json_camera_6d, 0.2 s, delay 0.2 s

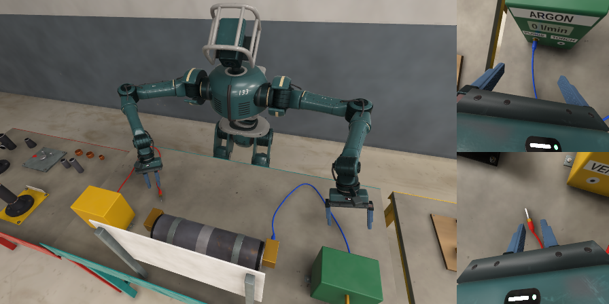R -341 149 1067, 13 93 36, -98 18 -11, 32. L 410 242 793, 17 94 28, -90 4 43, 110. Base. Camera 918, -7 -70 -71
{"right": {"position": [-0.341, 0.149, 1.067], "rotation": [0.163, 0.334, -0.928, -0.978, 0.178, -0.108], "gripper": 0.032}, "left": {"position": [0.410, 0.242, 0.793], "rotation": [-0.391, 0.329, -0.859, -0.904, 0.037, 0.425], "gripper": 0.110}, "base": [0.000, 0.000, 0.000]}

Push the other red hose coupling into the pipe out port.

{"right": {"position": [-0.332, 0.149, 1.070], "rotation": [0.178, 0.330, -0.927, -0.971, 0.210, -0.112], "gripper": 0.032}, "left": {"position": [0.410, 0.238, 0.793], "rotation": [-0.389, 0.328, -0.861, -0.906, 0.030, 0.421], "gripper": 0.110}, "base": [0.000, 0.000, 0.000]}
